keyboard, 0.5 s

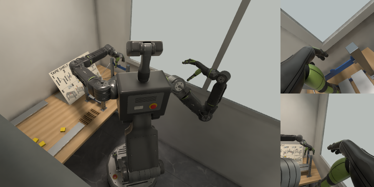R 351 617 883, -72 64 25, -25 -58 78, 96, tips 15 -12 123, 21 106 124, 4 106 125, -13 107 122, -28 104 102. L -114 845 1255, 1 99 10, -54 9 -83, 89, tips 15 4 125, 24 -100 126, 6 -98 126, -10 -40 66, -22 -39 60. Base. Camera 1863, 6 69 72, 100 -8 0

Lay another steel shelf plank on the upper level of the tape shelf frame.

R> a1 L> a76 r38 s60 q1 z7 middle 0 -1 -1
